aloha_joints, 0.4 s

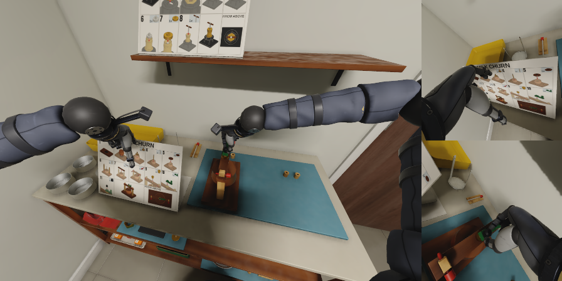R joints 122 41 -126 114 69 -51 73, 554 -146 259, 2 2 -100, 99 16 2, 11, tips 15 29 124, 15 64 125, 7 45 64, -11 42 57, -22 41 52. L joints 98 51 -83 119 64 -94 81, 521 200 316, 0 0 -100, -96 -26 0, 96, tips 15 13 123, 24 -106 124, 6 -106 125, -10 -40 66, -21 -39 59. Torso joints 705. Base. Camera 135 -13 648, 77 -12 -63, -15 -99 0
[1.715, 0.886, -1.455, 2.081, 1.121, -1.638, 1.412, 1.00, 0.015, 0.013, 0.123, 0.024, -0.106, 0.124, 0.006, -0.106, 0.125, -0.010, -0.040, 0.066, -0.021, -0.039, 0.059, 2.134, 0.717, -2.190, 1.987, 1.205, -0.885, 1.277, 0.11, 0.015, 0.029, 0.124, 0.015, 0.064, 0.125, 0.007, 0.045, 0.064, -0.011, 0.042, 0.057, -0.022, 0.041, 0.052, 0.705, 0.000, 0.000, 0.000]

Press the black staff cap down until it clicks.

[1.715, 0.886, -1.455, 2.082, 1.122, -1.638, 1.412, 1.00, 0.015, 0.013, 0.123, 0.024, -0.105, 0.124, 0.006, -0.106, 0.125, -0.010, -0.040, 0.067, -0.021, -0.039, 0.059, 2.135, 0.717, -2.190, 1.987, 1.205, -0.885, 1.278, 0.17, 0.015, 0.025, 0.124, 0.015, 0.068, 0.125, 0.007, 0.043, 0.072, -0.011, 0.041, 0.063, -0.022, 0.040, 0.057, 0.705, 0.000, 0.000, 0.000]
